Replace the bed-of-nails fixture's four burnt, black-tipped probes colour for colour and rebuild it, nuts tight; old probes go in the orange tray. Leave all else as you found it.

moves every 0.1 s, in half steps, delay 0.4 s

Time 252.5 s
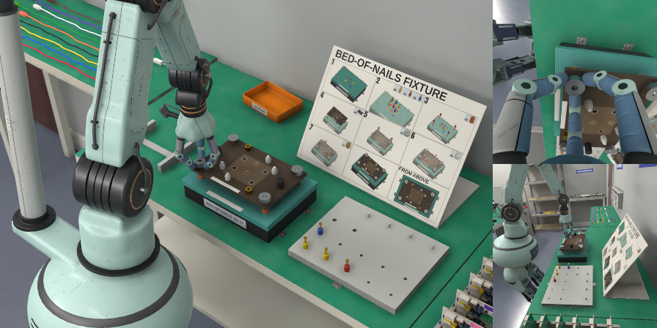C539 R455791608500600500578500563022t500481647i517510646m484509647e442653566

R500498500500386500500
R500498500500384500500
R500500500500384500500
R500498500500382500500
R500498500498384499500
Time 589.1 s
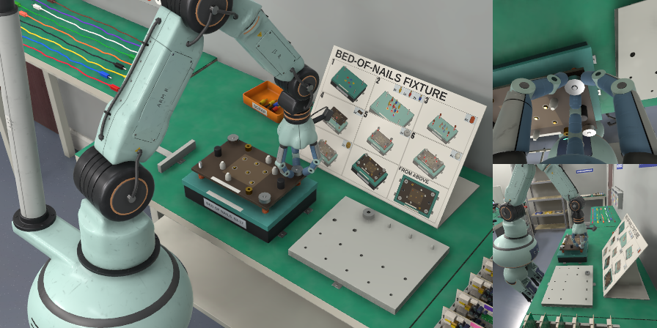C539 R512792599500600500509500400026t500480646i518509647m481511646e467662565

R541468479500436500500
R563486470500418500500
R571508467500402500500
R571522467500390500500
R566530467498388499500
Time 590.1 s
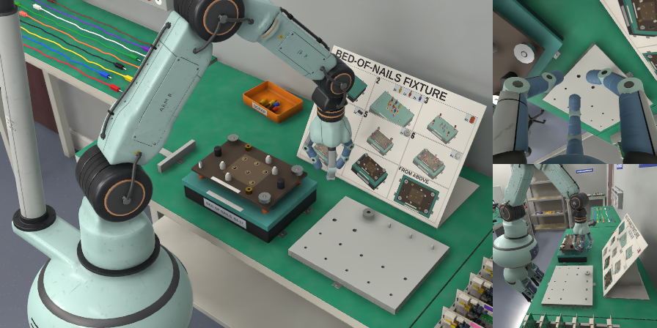C539 R534787588499600500596501471036t500474646i522513646m477513646e477667560

R544558479500420500500
R528556486500444500500
R512546494501472498500
R501534498
R500522500
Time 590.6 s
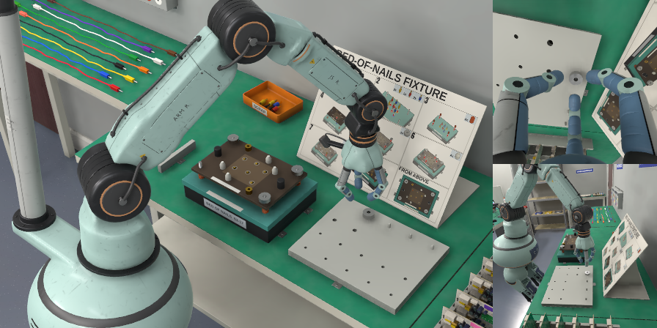C539 R550800580500600500578500563036t500474646i522513646m477513646e490679559

R500514500
R500508500
hold
hold
Rm501500500
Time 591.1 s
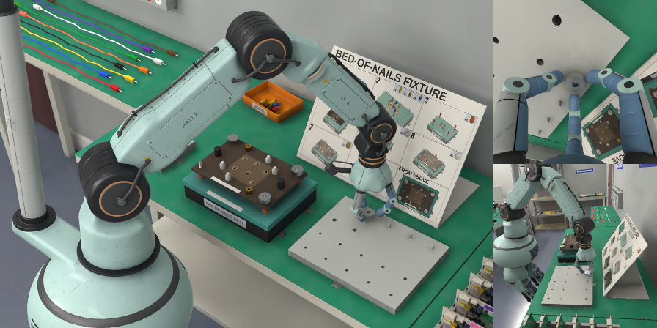C539 R553809579500600500565500576036t500474646i522513646m477513646e495685560

R500500500500498500500t500504500i496498500m504498500
R500502500
R500502500500498500500i496498500m504498500
R500500500500498500500t500504500i496498500m504498500
R500500500500498500500i496498500m504498500
R500500500500498500500t500503501i496498500m504498500
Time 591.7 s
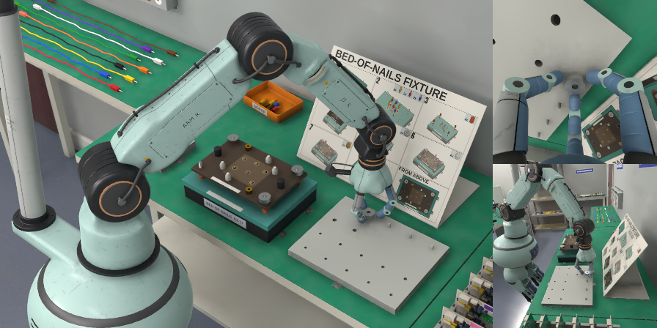C539 R552810579500600500565500576030t500477646i520512646m480512646e495685560

R500500500500496500500t500499500i499499499m502499499
Rt500503498i495496497m506497497
R500498500t500506497i492495496m508495496
R500494500
R500482500
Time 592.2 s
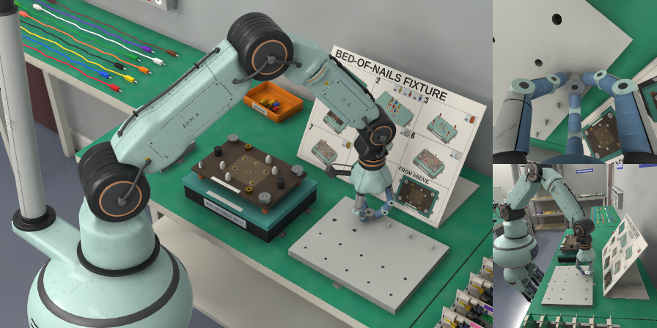C539 R552810579500600500563500578024t500480647i517510647m483510647e495685560

R497472500500498500500
R493460502500488500500
R484450505500476500500
R457440513498456499500
R433432521498436499500
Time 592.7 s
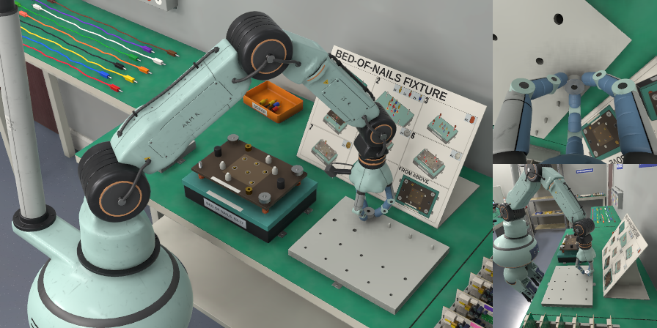C539 R552807579500600500562500579022t500480646i517509646m483509646e493683559

R412434526499418502500
R401442530499404502500
R401454530499398502500
R401462530499396502500
R405474528499398502500
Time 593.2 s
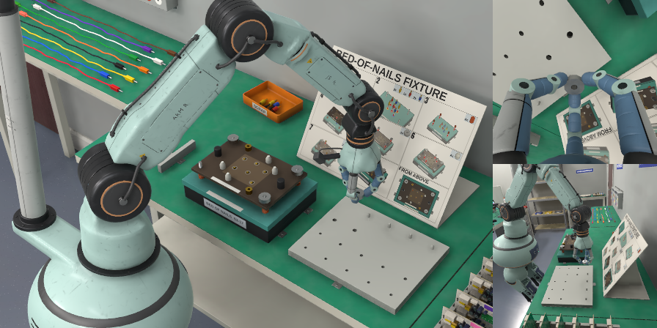C539 R541793582501600500527500596022t500480646i517509646m483509646e480668559

R405480528499398502500
R408488528500398503500
R408494528500398503500
R407498529499400502500
R404498529500398500500
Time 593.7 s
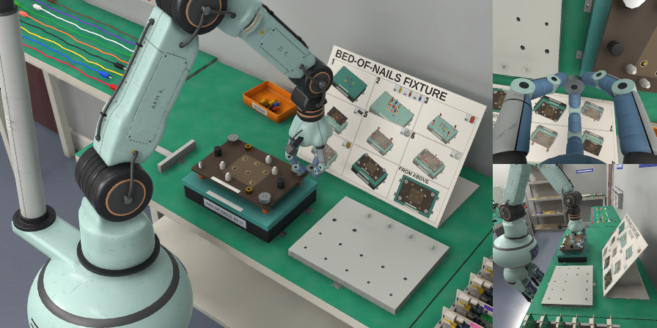C539 R515782590501600500437501578022t500480646i517509646m483509646e461656558

R401498530502398501500
R396498531500398503500
R390498534499400502500
R388500534499404502500
R396506531500420503500
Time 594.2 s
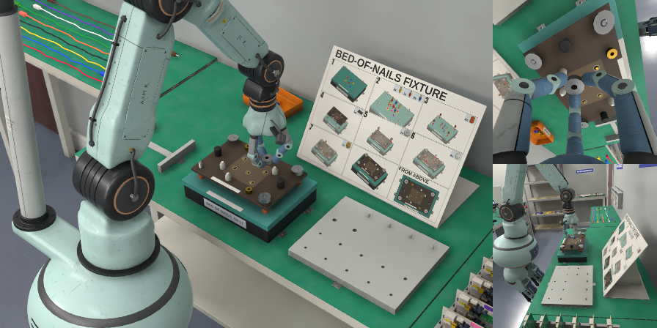C539 R489781597501600500400501494022t500480646i517509646m483509646e448651557

R414514527502440501500
R443522519502462501500
R470524510500478503500
R489516504
R499506502
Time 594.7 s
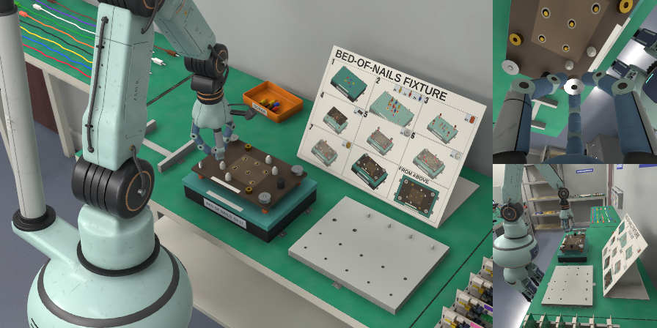C539 R459782606501600500443501418022t500480646i517509646m483509646e439649558

hold
hold
R498506499
R500512497
R501514498
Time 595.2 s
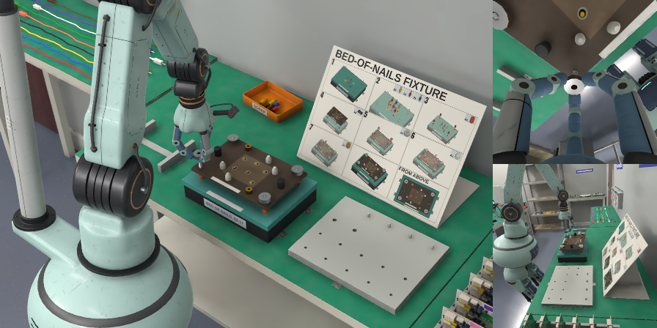C539 R455785608500600500451500413022t500480646i517509646m483509646e440650561

R500512500
R500510500
R500508500
R500506500
hold
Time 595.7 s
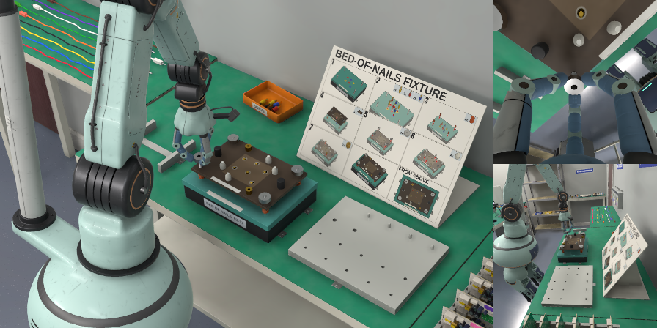C539 R455788607500600500451500413022t500480646i517509646m483509646e441651563

hold
hold
R500502500
R500506500500502500500
R502508501500504500500
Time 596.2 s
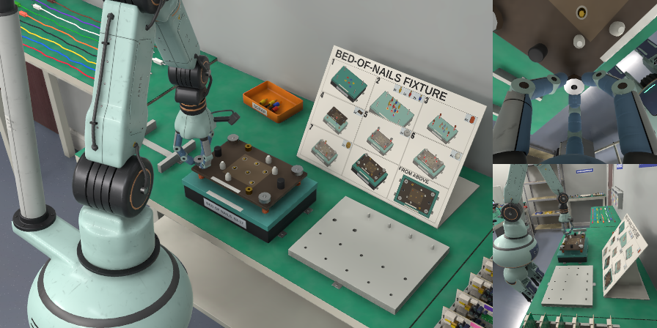C539 R455789607500600500451500413022t500480646i517509646m483509646e441652565

R500508503500514500500
R499506502500554500500
R500502500500596500500
R500502500500614500500i492497497m505494497
R500502500500620500500
R500502500500622500500
